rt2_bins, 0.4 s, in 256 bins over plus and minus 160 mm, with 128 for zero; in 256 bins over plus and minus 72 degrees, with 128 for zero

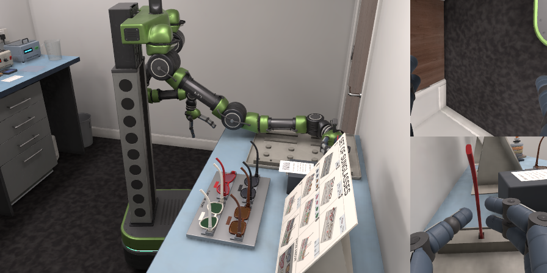R 735 -596 972, -23 -97 -5, -97 23 1, 14, tips 0 -16 145, 12 15 146, -12 15 146. L 234 192 697, 51 -16 -84, -82 20 -53, 126, tips 0 75 145, 12 -74 147, -12 -74 147. Base. Camera 278 -1817 1652, -1 90 -44, 100 1 -2

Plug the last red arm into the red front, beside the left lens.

0 127 124 128 128 128 128 227 128 128 128 128 128 128 128 128 128 128 128 128 128 128 128 0 128 128 128 128 128 128 128 128 128 128 128 128
